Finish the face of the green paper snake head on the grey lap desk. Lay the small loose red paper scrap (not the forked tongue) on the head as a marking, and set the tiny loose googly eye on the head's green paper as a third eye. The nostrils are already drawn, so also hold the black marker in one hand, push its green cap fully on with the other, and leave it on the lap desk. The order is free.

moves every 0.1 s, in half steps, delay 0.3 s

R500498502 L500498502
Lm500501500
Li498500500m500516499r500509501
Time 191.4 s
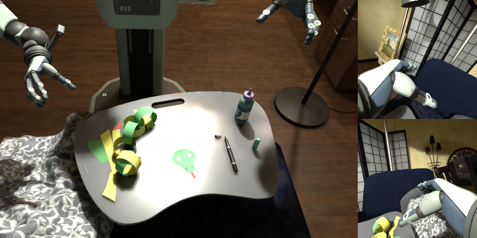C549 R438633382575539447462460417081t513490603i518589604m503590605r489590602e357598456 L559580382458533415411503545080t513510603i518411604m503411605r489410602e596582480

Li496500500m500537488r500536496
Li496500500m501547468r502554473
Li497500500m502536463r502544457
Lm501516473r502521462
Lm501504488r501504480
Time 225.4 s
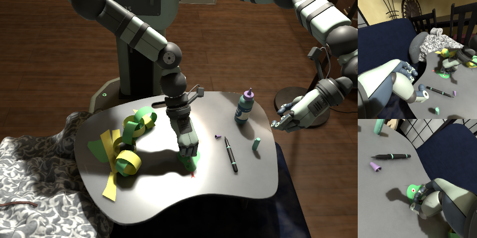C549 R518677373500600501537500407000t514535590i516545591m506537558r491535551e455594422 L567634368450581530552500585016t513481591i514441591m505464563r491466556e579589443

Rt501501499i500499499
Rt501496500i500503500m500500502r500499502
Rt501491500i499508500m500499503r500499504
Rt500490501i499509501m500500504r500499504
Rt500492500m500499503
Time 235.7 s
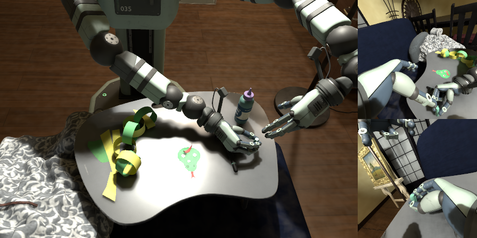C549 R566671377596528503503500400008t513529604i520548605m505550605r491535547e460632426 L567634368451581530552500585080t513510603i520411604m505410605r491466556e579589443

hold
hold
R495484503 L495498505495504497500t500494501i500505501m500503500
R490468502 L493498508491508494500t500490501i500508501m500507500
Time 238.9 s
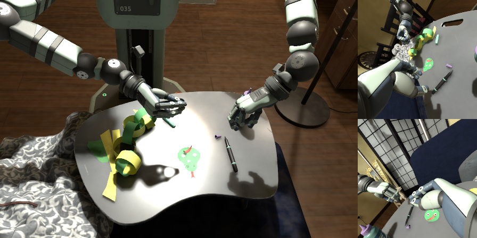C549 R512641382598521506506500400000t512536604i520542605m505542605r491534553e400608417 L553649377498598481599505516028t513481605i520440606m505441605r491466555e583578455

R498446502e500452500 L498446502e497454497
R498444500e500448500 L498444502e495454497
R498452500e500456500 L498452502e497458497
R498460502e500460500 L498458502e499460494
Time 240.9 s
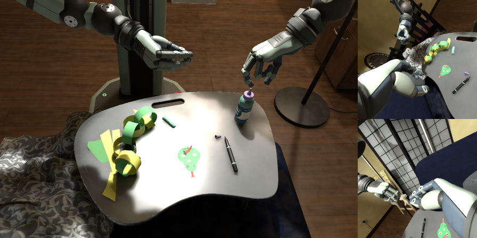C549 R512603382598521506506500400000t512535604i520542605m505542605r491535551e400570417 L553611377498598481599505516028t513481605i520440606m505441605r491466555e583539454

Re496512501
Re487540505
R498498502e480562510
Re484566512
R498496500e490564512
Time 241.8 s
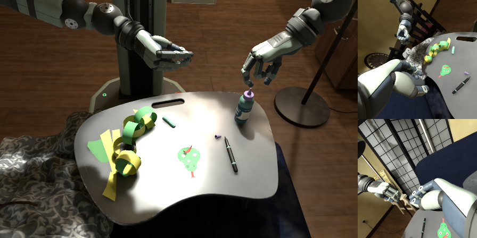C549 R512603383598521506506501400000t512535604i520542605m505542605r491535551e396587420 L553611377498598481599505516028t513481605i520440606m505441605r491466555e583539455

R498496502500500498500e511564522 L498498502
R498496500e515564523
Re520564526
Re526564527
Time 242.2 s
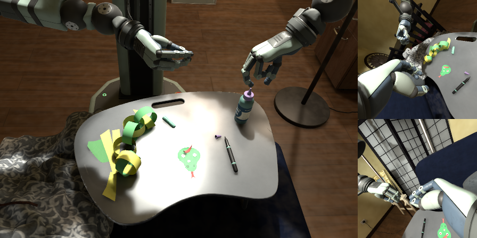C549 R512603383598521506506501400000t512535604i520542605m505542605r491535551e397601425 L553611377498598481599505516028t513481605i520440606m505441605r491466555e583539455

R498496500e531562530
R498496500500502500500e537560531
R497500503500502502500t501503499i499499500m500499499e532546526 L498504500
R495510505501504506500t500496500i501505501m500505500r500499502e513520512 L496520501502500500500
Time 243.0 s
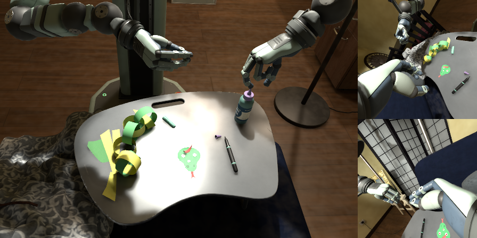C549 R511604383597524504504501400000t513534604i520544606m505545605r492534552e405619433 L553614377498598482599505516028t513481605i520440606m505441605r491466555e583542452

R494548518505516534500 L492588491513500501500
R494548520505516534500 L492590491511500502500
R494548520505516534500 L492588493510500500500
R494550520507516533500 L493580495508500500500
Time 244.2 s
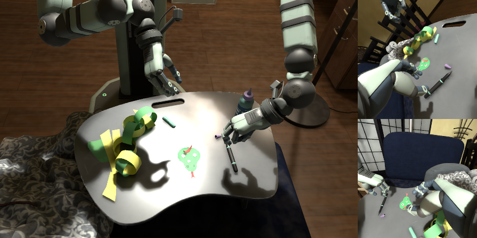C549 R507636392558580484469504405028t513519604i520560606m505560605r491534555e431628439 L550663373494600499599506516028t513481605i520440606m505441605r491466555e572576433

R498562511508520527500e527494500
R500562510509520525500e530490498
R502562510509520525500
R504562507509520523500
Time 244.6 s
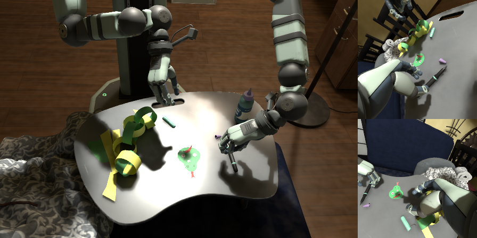C549 R506651395535592482455500411028t513519604i520560606m505560605r491534555e438629442 L549669372495600499599505516028t513481605i520440606m505441605r491466555e570581433

R503556505506518519500
R501542504505514515500
R499526504504510509500
R499512504
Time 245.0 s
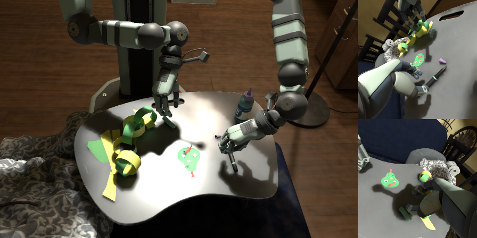C549 R506663396518597484444497417028t513519604i520560606m505560605r491534555e445626442 L549669372495600499599505516028t513481605i520440606m505441605r491466555e570581433

L498498502
R498498502500500500500
hold
hold
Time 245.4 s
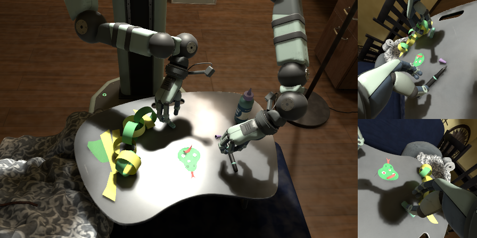C549 R506668397511598485439495421028t513519604i520560606m505560605r491534555e448625442 L549669372495600499599505516028t513481605i520440606m505441605r491466555e570581433

hold
R498500502e491502496
Re484502493
hold
Re484500493
R497498503
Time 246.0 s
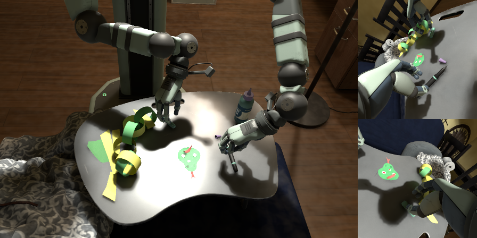C549 R506669397511598485439495421028t513519604i520560606m505560605r491534555e446626442 L549669372495600499599505516028t513481605i520440606m505441605r491466555e570581433

R497500503e484498493
R499500504502500500500e488496492
R498504502502500502500i500498500 L498502502t500498500i500501500
R501514504505504505500t500505499i499496499m500498499r500500499 L501512506t500497500i500502500m500501500r500500499
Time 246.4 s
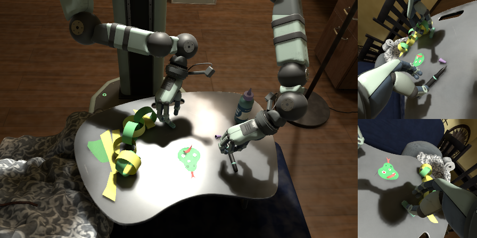C549 R506668397511598485439495421028t513519604i520560606m505560605r491534555e443626440 L549669372495600499599505516028t513481605i520440606m505441605r491466555e570581433

R501524506508506509500t500501500i500499499m500499500r501500500 L502520508t500499500i500501500m500500501r500500501
R501528506508508509500t500501500i500499500r501500500 L502522508500498502500t499500500i500501500m500501500r500500501
R499526506506506507500t500504500i500498500m500498500r500500499 L499520506
R499524504t501508498i499495499m500496499r499500497 L499518504
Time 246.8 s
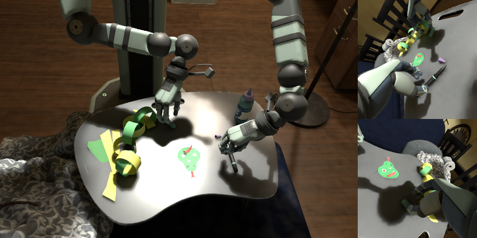C549 R506671397507599488438495422024t513521604i520557605m505559605r492534555e445625441 L550672373495600499599505516025t513479605i520441606m505441605r491466555e570583433

R498518502t500499500i500501500m500500501r499500501 L498514502
Rm500501501
R498502500r500500502
Rt500497501
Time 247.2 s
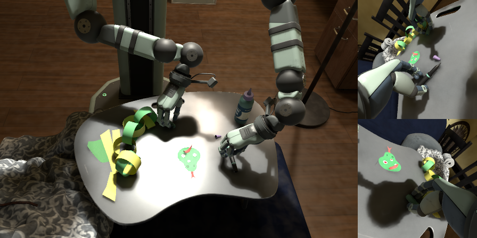C549 R506676398503600491436495423017t513526603i519554604m505556604r492534553e448625442 L550676373494600499598506517025t512480605i520442605m505441605r491466556e568587433

Rt500497501
Rm500502500
R498504502t500497501
Rt500501501i500498500m500497500 L498500502t500497500i500504500m500503500
Rt500503500i500496500m500495500 Lt500495500i500506500m500505500
R498504500t500503500i500496500m500495500
Rt500504500i500496500m500495500 Lt500495500i500506500m500505500
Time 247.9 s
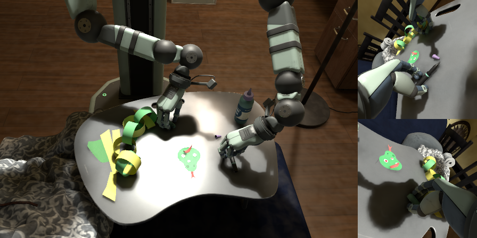C549 R506677398504599491436495423023t513522604i520558605m505559605r491534556e448625442 L550676373494600499598506517025t513479605i520442605m505442605r491466556e568588433

Ri500495500m500495500 Lt500495500i500506500m500505500
Rt501504500m500495500 Lt500495500i500506500m500505500
Rt501505500i500495500m500495500 Lt500494500i500506500m500505500
Ri500495500m500495500 Lt500498499i500501499m500505500
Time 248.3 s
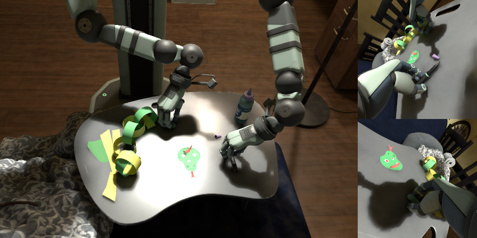C549 R506677398504599491436495423016t512525604i520553605m505552605r491534556e448625442 L550676373494600499598506517014t513475605i520449606m505447605r491466556e568588433

R496506501t501500500i500496500m500499500 Lt500497499i500503499m500501500
Rt501505498i499499499m500498499 Lt500492497i499505498m500502498r500500499
Rt501510497i499497498m499497498r500500498 Lt501487496i499506498m500503497r500500497
Rt501514496i499496498m499495498 Lt501486496i499507498m500504498
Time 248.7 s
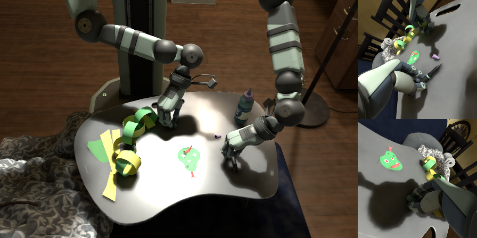C549 R506677398504599491436495423010t512526605i520549606m506548606r491534556e448625442 L550676373494600499598506517009t513474605i520452606m505452606r491466556e568588433

Rt501512496r500500497
Rm500495498 Lr500500498
Ri499495498r500500498 Li498507497m499505498r500500498
hold
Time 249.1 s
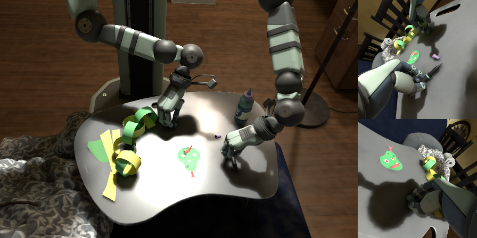C549 R506677398504599491436495423009t512527604i520549605m505548605r491534554e448625442 L550676373494600499598506517007t513472604i521453606m506452605r491466553e568588433

Rr500500498 Lr500500498
L498492502
L498478502
Rr500501498 L498464502502498500500r500499498
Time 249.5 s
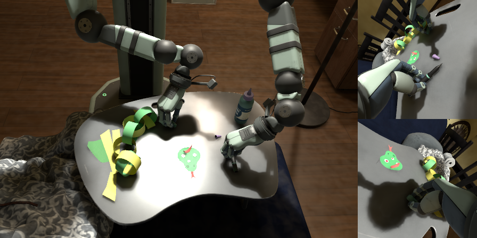C549 R506677398504599491436495423008t513527604i520549605m505548605r491534552e448625442 L550676373494600499598506517007t513472605i520453606m505452605r491466551e568588433

R496504501 L498456502504494501500
L497458503509486504500
Rr500501498 L497468503514478507500t502487496r500499498
R496498501 L495476503519472510500
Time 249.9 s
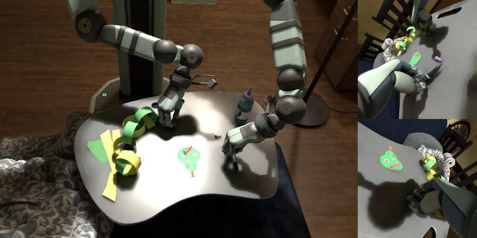C549 R506677398504599491436495423008t513527604i520549605m505548605r491535549e448625442 L550671373494600500598506518007t513472605i520453606m505452605r491466549e571582433

R497486503497496497500 L497480503521470510500
R497472503494492491500 L497480503521470510500
R498462502491490488500 L495480505521468510500
R498458498490488484500 L497480505521468510500
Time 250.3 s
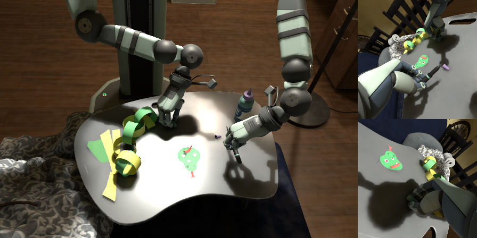C549 R506676398504599491436495423008t513527604i520549605m505548605r491536547e447625442 L549665374488599509593508535007t513472605i520453606m505452605r491464547e574579435

R499452494489482478500 L497482505521470510500
R498448492488480474500 L499482504521472510500
R496444491488478472500 L497482503519472512500
R498444490488478472500 L497482503519472514500
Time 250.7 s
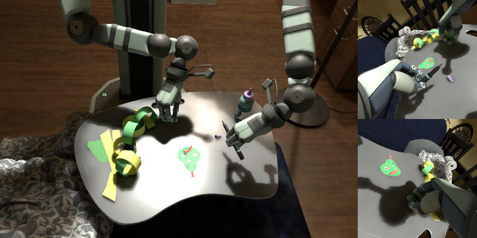C549 R507667397518597485444497417008t512527604i520549605m505548605r491536547e438626439 L549661374476595521581508558007t513472605i520453606m505452605r491464547e577578437

R504442489489478470500 L499482504520472516500
R509442486489480470500 L499482506520474518500
R511444483489482468500 L501482506519476522500
R514444481491482467500 L501484504520478524500
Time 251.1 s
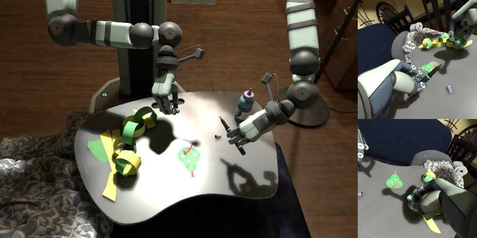C549 R507657395537591482456500410008t512527604i520549605m505548605r491536547e427626437 L548658375464589528569505573007t513472605i520453606m505452605r491464547e580579440

R520444477491482467500 L501486504518480525500
R524444477493484467500 L499486504516482527500
R523444475492484465500e487498499 L501486504516482529500
R525446474492484465500t500511497e490500500 L501486504516484529500
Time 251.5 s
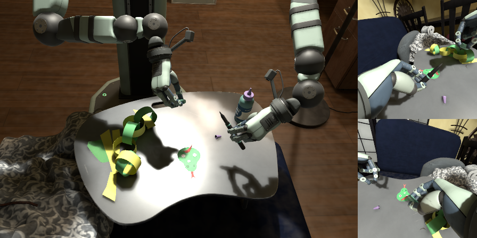C549 R511645391559579483469503405008t512527604i520548605m505548605r491536547e420624435 L548654375445577532554504584007t513472605i520453606m505452605r491464547e582583443

R523446473492486465500 L501488506515484530500
R525446474492486465500 L501488506513484532500
R525444474492484465500 L501488506515484532500
R527444474492484465500 L499488504515486532500
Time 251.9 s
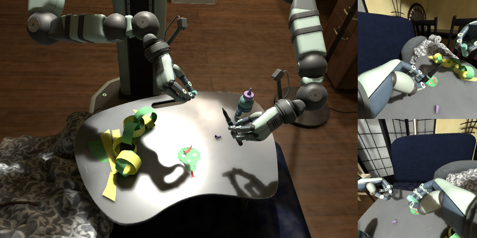C549 R518633386578561488481504402008t512527604i520548605m505548605r491536547e418623434 L548651376426560532542504591007t513472605i520453606m505452605r491464547e583589446

R527446474492484465500e514498497 L499490504515486532500
R530452477493486467500e522500499 L497490507515484532500
R533462481495488466500e529502500 L499488506515484532500
R538474488495490468500e535504501 L499488506513486530500
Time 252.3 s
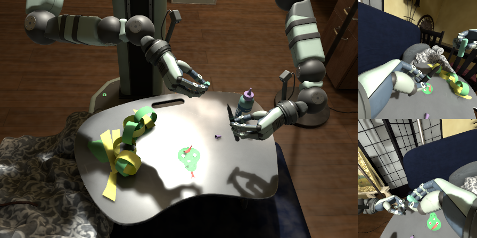C549 R524621380592539495493503400008t512527604i520548605m505548605r491536547e419622433 L548648376412538528531503595007t513472605i520453606m505452605r491464547e583597450

R541490491496492472500e542508505 L497490505512486528500
R542500495497494476500e547508508 L497490505511488524500
R543506499497494478500e550506512 L499490504508490519500
R541508501497496478500 L499492504504494511500
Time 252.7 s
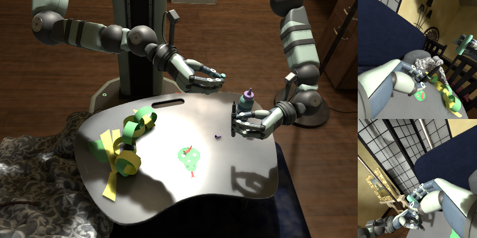C549 R532614376599516502502500400008t512527604i520548605m505548605r491536547e425623433 L547646377403514520520498598007t513472605i520453606m505452605r491464547e584603455

R535508501500496482500
R525506501499498488500
L498498500500500500500
R500500502500500498500
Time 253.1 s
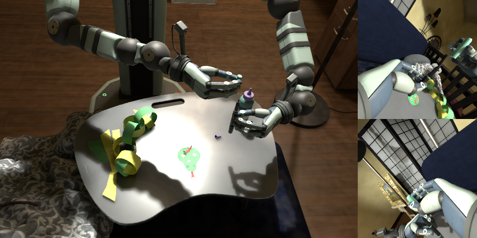C549 R542615376600500506506498400008t512527604i520548605m505548605r491536547e435624436 L547644377401502514514495599007t513472605i520453606m505452605r491464547e584606458

L497498503
hold
R498502502 L498502502t503487496i498508497r500499500
R498512502e504514499 L498512502e497516497
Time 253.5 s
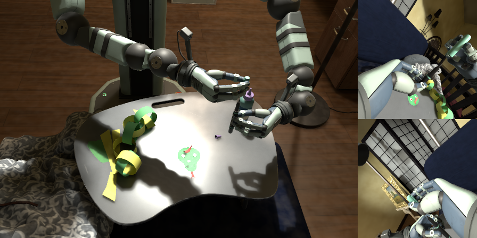C549 R544615376600496507507498400008t512527604i520548605m505548605r491536547e437624436 L548644377401501514514495599007t513472605i520453606m505452605r491464547e584606457

R498530502e504532499 L497528503e497534497
R498546502e504544499 L498544502e495546495
R498552502e504544501 L498552500e490550492
R498548502t502511497m499494497e502542502 L498548502e492548491
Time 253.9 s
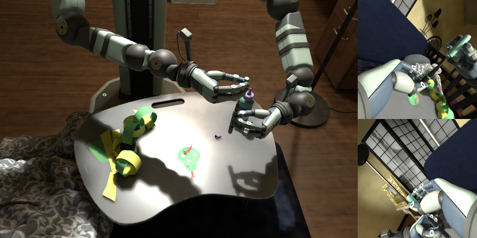C549 R544617376600496507507498400008t512527604i520548605m505548605r491536547e437627436 L547646377401502514514495599007t513472605i520453606m505452605r491464547e584609457

R498540502e502540500 L497540503e495544495
R498538502e502540500 L497538503e497542497
R498536500e502540498 L497536503e500540498
R496526501e501538496 L498524502e504534501
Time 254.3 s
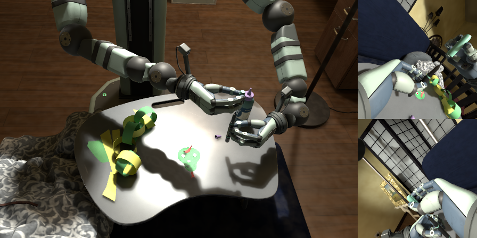C549 R544628376600496507507498400008t512527604i520548605m505548605r491536547e437636437 L548657377401501514514495599007t513472605i520453606m505452605r491463547e583619457

hold
hold
R498496502
hold
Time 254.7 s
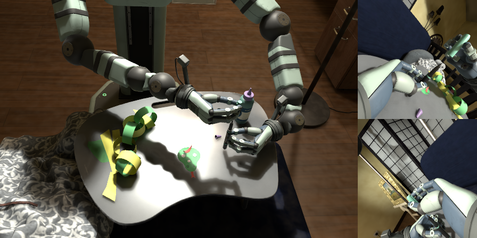C549 R544635376600496507507498400008t512527604i520548605m504548605r491536547e437644436 L547664377401501514514495599007t513472605i520453606m505452605r491463547e584626458

hold
R497510503499500496500 L498508502
R497520503498500492500 L498514502
R497524503 L498512502
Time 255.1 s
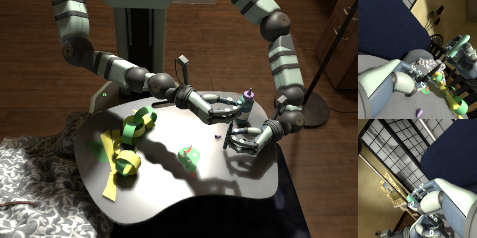C549 R544635376600496507507498400008t512527604i520548605m504548605r491536547e437643436 L547663377401501514514495599007t513472605i520453606m505452605r491463547e584626457

R498522500
R498522500
R498522502
R498522502 Lt500487496
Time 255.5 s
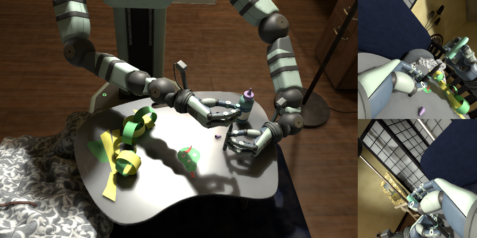C549 R544639376600493507507497400008t512527604i520548605m504548605r491536547e437645438 L548665377401501514514495599007t514472605i520453606m505452605r491463547e582627456

R498520502t500511497
R498522500
R498522500498500500500
R500522500
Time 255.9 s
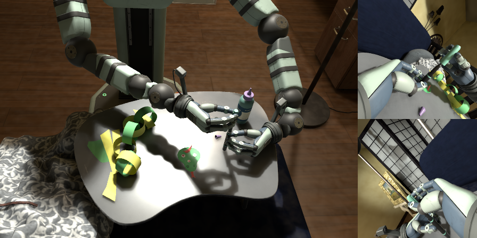C549 R544644376600493507507497400008t512527604i520548605m504548605r491536547e438645439 L548665377401501514514496599007t514472605i520453606m505452605r491463547e582627456

R500520502
R498520502
R498518502
R498512500
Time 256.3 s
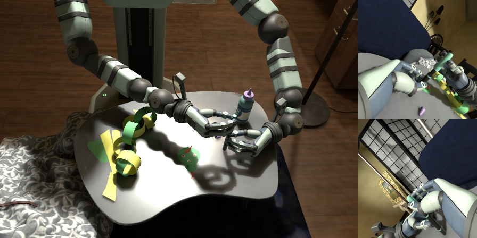C549 R544649376600493507507496400008t512527604i520548605m504548605r491536547e440646440 L548665377401501514514495599007t514472605i520453606m505452605r491463547e582627456

hold
hold
Rt499508498i499496499m500496498
Rt500503499i500499499m500499499
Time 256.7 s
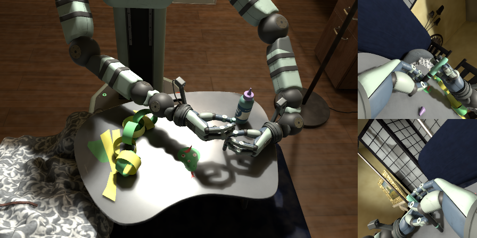C549 R544651376599493507507496400008t513527604i520549605m505548605r491536547e440646440 L548665377401501514514495599007t514472605i520453606m505452605r491463547e582627456

Rt500499500i500501500m500501500
Lt499488496
Rt499499500i500501500m500501500
Rt499499500i500501500m500501500
Rt499497500i500503500m500503500
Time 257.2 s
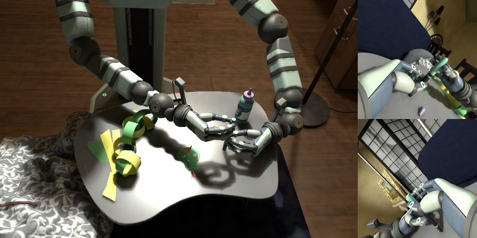C549 R544652376600493507507496400011t513526605i520550605m505549605r491536547e440646440 L547665377401501514514495599007t514472605i520453606m505452605r491463547e582627456

Rt500494500i500507500m500508500r500499502
Rt500493500i500509500m500510500r500499504
Rr500498505
Rr500499505
Rr500499504
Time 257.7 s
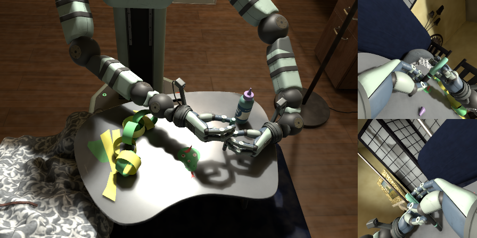C549 R544652376600493507507497400020t513522605i520555605m505554605r491535548e440646440 L547665377401501515514495599007t514472605i520453606m505452605r491463547e582627456

R498496502m501501500r500500503
R492484502i500501500
R488468501
R482452500498500502500e476500493
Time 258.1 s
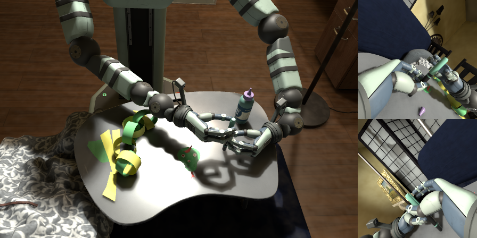C549 R544652376600493507507497400030t513518605i520560605m505560605r491533554e440646440 L547665377401501515514495599007t514472605i520453606m505452605r491463547e582627456

R480448500497500507500
R486460503493498516500
R497476503487496527500
R503488503485496534500 L498502502
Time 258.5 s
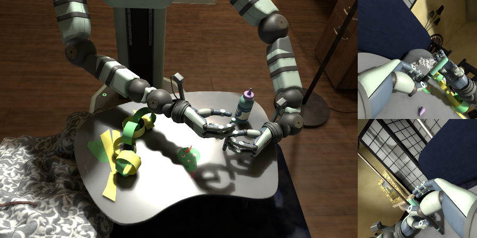C549 R541645376600495507507496400031t513518605i520561605m506561605r491534555e435646439 L547665377401501515514495599007t514472605i520453606m505452605r491463547e582627456

R505492503485496534500
R505494503485496534500
R505492503485496534500e498470474
R503494503485496534500 Lt498488496m500504498
